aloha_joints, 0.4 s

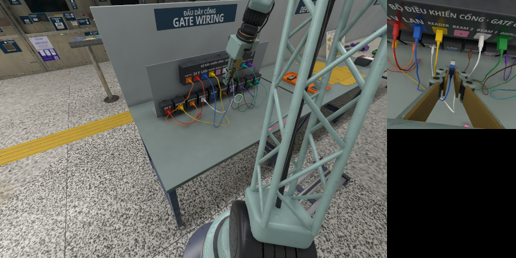R joints 37 22 106 15 40 -48, 675 -406 230, 28 1 -96, 2 -100 -1, 14. Torso joints 18. Base. Head -29 44. Camera 51 170 631, 62 -35 -70, -48 -88 0
[0.639, 0.391, 1.844, 0.269, 0.706, -0.845, 0.08, 0.018, 0.000, 0.000, 0.000, -0.505, 0.776]

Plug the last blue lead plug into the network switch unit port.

[0.609, 0.515, 1.896, 0.357, 0.516, -0.928, 0.00, 0.018, 0.000, 0.000, 0.001, -0.506, 0.776]
